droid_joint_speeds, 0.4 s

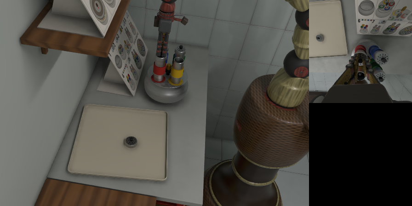R joints 21 10 27 83 0 60 -8, 584 -207 285, 0 0 -100, -21 -98 0, 13. Torso joints 251. Camera 883 1023 1168, -17 -70 -69, -98 15 9

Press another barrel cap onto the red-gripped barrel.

[0.00, 0.01, 0.02, 0.01, 0.00, -0.04, 0.00, 1.00, 0.000]
